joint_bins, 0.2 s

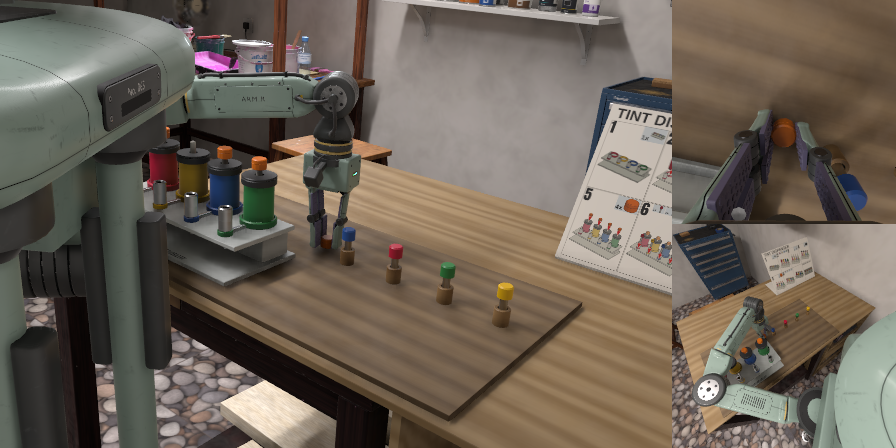R joints -15 106 80 105 -108 -96 -73, 588 -303 35, 0 0 -100, -33 -94 0, 22. Torso joints 597. Base. Camera -534 -393 498, 93 6 -36, 9 -99 6

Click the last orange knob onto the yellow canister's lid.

125 133 117 124 120 118 134 26 128 128 128 128
